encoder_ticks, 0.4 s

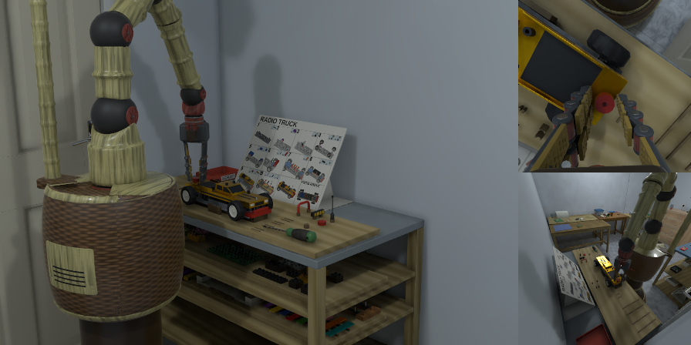R joints -3 3 43 106 0 28 167, 463 23 107, -1 0 -100, -29 96 0, 32. Torso joints 251. Camera -1469 -1260 697, 85 46 -25, 47 -88 -1
2013,2077,2543,3253,2043,2369,3944,32,251

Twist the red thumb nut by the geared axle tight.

2012,2077,2541,3253,2038,2369,3811,32,251
